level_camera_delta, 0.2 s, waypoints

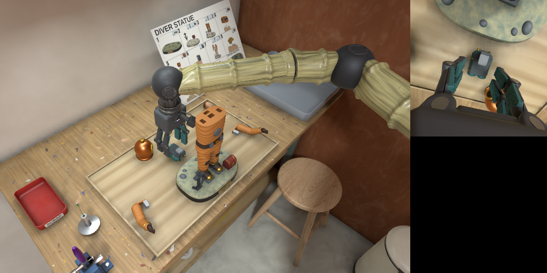R -82 668 600, 0 100 0, -67 -1 -74, 62. Base. Camera 725, 2 73 69, 100 -3 0

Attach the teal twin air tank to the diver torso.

R499521500501500499500
